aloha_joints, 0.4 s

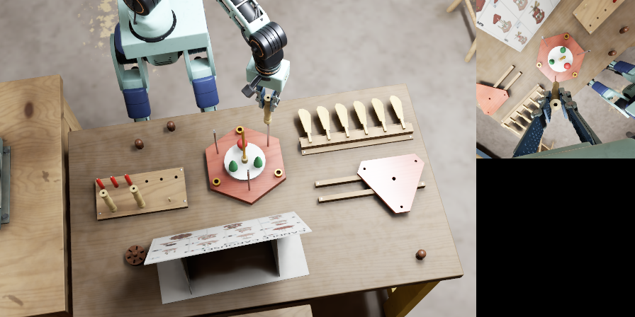R joints -47 23 -17 84 7 74 60, 453 290 285, 0 0 -100, -51 -86 0, 18. Torso joints 394. Base. Camera 1294 134 1747, -43 3 -90, 16 99 -4
[-0.813, 0.398, -0.290, 1.464, 0.114, 1.297, 1.052, 0.13, 0.394, 0.000, 0.000, 0.000]

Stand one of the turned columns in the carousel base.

[-0.807, 0.401, -0.287, 1.476, 0.123, 1.279, 1.044, 0.00, 0.394, 0.000, 0.000, 0.000]
